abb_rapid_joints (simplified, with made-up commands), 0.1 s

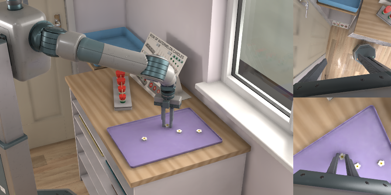R joints 72 63 -109 94 -102 56 9, 524 -471 17, 0 0 -100, 45 -89 0, 26. L joints 23 101 -7 117 106 -100 26, 384 545 435, 0 0 -100, 0 -100 0, 128. Torso joints 883. Base. Camera -868 -1659 1238, 63 60 -50, 69 -73 -1
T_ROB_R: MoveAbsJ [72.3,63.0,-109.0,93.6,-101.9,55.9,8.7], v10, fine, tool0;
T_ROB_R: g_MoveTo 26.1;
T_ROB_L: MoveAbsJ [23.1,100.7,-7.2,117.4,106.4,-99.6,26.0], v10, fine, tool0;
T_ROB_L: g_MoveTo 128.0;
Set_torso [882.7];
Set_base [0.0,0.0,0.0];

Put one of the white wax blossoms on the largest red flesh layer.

T_ROB_R: MoveAbsJ [74.2,63.4,-108.3,96.2,-101.9,58.6,10.4], v150, fine, tool0;
T_ROB_R: g_MoveTo 18.6;
T_ROB_L: MoveAbsJ [23.3,100.7,-7.4,117.4,106.4,-99.6,25.9], v10, fine, tool0;
Set_base [0.0,0.2,0.0];
